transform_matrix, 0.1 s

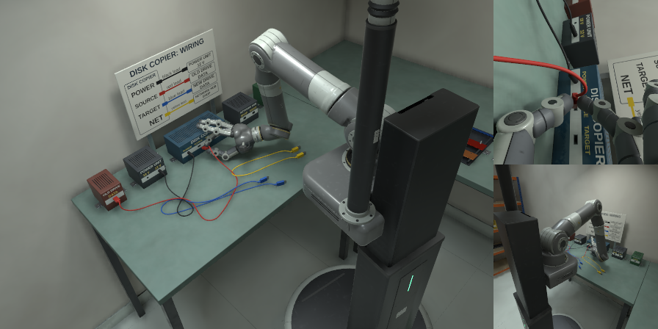R 643 229 60, 50 84 -20, 34 2 94, 4, tips 0 -16 176, 30 102 174, 0 12 178, -30 94 176. Base. Camera -544 704 1082, 66 -35 -67, -53 -84 -9
matrix: -0.798 0.342 0.497 0.643 0.536 0.024 0.844 0.229 0.277 0.939 -0.202 0.060; gripper: 0.004; thumb: 0.000 -0.016 0.176; index: 0.030 0.102 0.174; middle: 0.000 0.012 0.178; ring: -0.030 0.094 0.176
base: 0.000 0.000 0.000

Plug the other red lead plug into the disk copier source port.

matrix: -0.797 0.345 0.496 0.647 0.535 0.019 0.845 0.230 0.282 0.938 -0.199 0.060; gripper: 0.000; thumb: 0.000 -0.010 0.174; index: 0.030 0.108 0.170; middle: 0.000 0.003 0.174; ring: -0.030 0.095 0.176
